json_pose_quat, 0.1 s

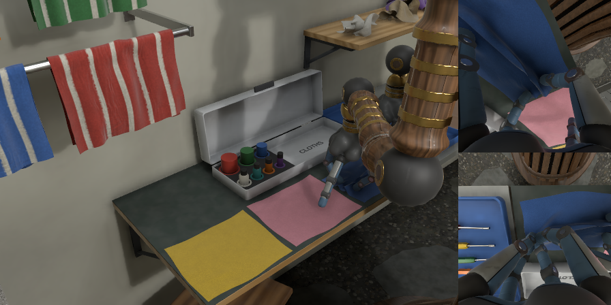R 389 -134 834, 0 0 -100, 71 70 0, 0, tips 0 -6 182, 13 0 171, 1 7 182, -11 2 173. L 378 55 794, 0 1 -100, -98 -19 0, 33, tips 0 29 174, 138 0 164, 0 -24 172, -138 0 164. Base. Camera -261 929 1541, 70 -50 -52, -60 -80 -5
{"right": {"position": [0.389, -0.134, 0.834], "rotation": [0.000, 0.385, 0.923, 0.002], "gripper": 0.000, "thumb": [0.000, -0.006, 0.182], "index": [0.013, 0.000, 0.171], "middle": [0.001, 0.007, 0.182], "ring": [-0.011, 0.002, 0.173]}, "left": {"position": [0.378, 0.055, 0.794], "rotation": [0.001, -0.771, 0.637, 0.004], "gripper": 0.033, "thumb": [0.000, 0.029, 0.174], "index": [0.138, 0.000, 0.164], "middle": [0.000, -0.024, 0.172], "ring": [-0.138, 0.000, 0.164]}, "base": [0.000, 0.000, 0.000]}

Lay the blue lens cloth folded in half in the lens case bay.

{"right": {"thumb": [0.000, 0.021, 0.166], "index": [0.003, 0.000, 0.165], "middle": [0.000, -0.030, 0.158], "ring": [0.005, 0.000, 0.162]}, "left": {"rotation": [0.003, -0.772, 0.636, 0.002], "gripper": 0.009, "thumb": [0.000, 0.018, 0.170], "index": [0.130, 0.000, 0.170], "middle": [0.000, -0.010, 0.166], "ring": [-0.130, 0.000, 0.170]}}
